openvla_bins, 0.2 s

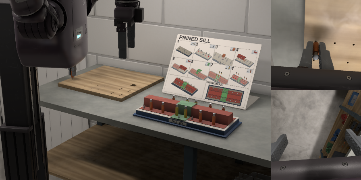R -23 -116 1261, 0 94 33, 18 -33 93, 110. L -324 -87 2325, 1 94 34, 83 19 -53, 11. Base. Camera 746, -1 -94 -33

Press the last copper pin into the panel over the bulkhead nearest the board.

128 128 128 128 128 128 255 135 115 117 128 128 128 0 128 128 128
